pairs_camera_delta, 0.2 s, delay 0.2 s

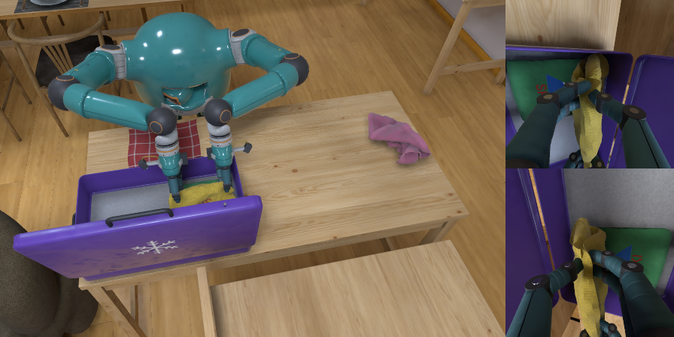R -215 76 1110, 5 83 56, -20 -54 82, 2, tips 0 -14 144, 12 5 146, -12 6 146. L -76 53 1129, 5 84 54, 20 52 -83, 0, tips 0 5 144, 12 -6 148, -12 -15 143. Base. Camera 1097, 1 -61 -79

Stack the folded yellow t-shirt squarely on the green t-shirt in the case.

R: position x=-5 y=-6 z=+30 rotation rx=+4.3 ry=-1.0 rz=+0.7 grip=-2 thumb thumb_x=+0 thumb_y=+30 thumb_z=-17 index index_x=+0 index_y=-24 index_z=-14 middle middle_x=+0 middle_y=-23 middle_z=-13 | L: position x=-6 y=-6 z=+31 rotation rx=+4.5 ry=-0.9 rz=+0.8 thumb thumb_x=+0 thumb_y=-28 thumb_z=-19 index index_x=+0 index_y=+30 index_z=-17 middle middle_x=+0 middle_y=+11 middle_z=-4 | base forward=+0 left=+0 turn_left=+0.0
